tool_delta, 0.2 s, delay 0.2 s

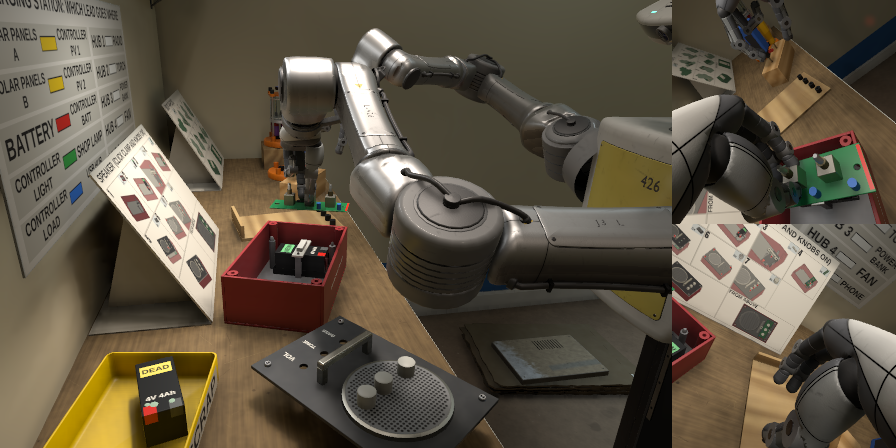R -18 229 1060, 0 100 0, -100 0 -2, 41, tips 14 22 135, 25 79 136, 7 80 136, -11 43 71. L -46 266 831, 0 100 2, 19 2 -98, 9, tips 17 -38 133, 26 -65 135, 7 -61 134, -11 -46 60. Base. Camera 1271, 1 36 93, 100 -2 0

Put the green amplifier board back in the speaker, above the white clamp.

R499500500500500500502t500499500i500500500m500500500r500500500 L491453548501499503491t496483494i497516494m500500500r500500500 B500500500
